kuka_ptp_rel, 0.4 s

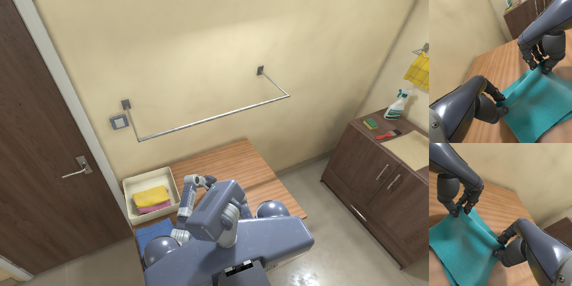R joints -10 -4 5 114 -18 -73 36, 446 -221 853, 12 6 -99, 87 -49 7, 4, tips 16 32 124, 22 50 126, 7 50 125, -13 47 122, -28 49 109. L joints -25 41 -4 59 29 -67 -33, 538 -129 853, -6 -11 -99, -51 86 -6, 4, tips 16 -31 125, 22 -50 125, 7 -51 126, -12 -47 122, -27 -87 110. Torso joints 604. Base. Camera -284 152 2159, 65 -23 -72, -34 -94 0

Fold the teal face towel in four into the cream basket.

R: PTP_REL {A1 -0.09, A2 1.41, A3 -0.13, A4 1.80, A5 0.11, A6 -2.66, A7 -1.61}
R: GRIP(0.0)
L: PTP_REL {A1 0.29, A2 -0.31, A3 0.05, A4 3.20, A5 -0.53, A6 -1.70, A7 1.56}
L: GRIP(0.0)
